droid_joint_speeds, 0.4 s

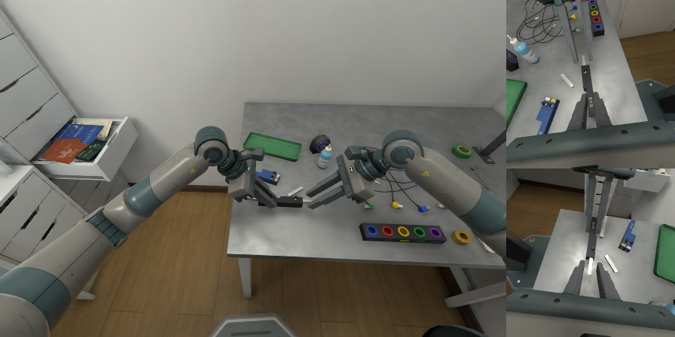R joints 29 53 -32 126 -97 80 -32, 472 -194 65, 6 58 -82, 99 -10 0, 29. L joints 44 18 -52 116 -114 89 -20, 477 -76 59, -5 -56 -83, -99 10 0, 16. Torso joints 684. Camera 133 -6 606, 65 -3 -76, -5 -100 0

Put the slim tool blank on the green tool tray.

[-0.02, 0.03, 0.02, -0.01, 0.03, -0.01, -0.04, 1.00, 0.00, 0.00, 0.00, 0.00, 0.00, 0.00, 0.00, 1.00, 0.000]
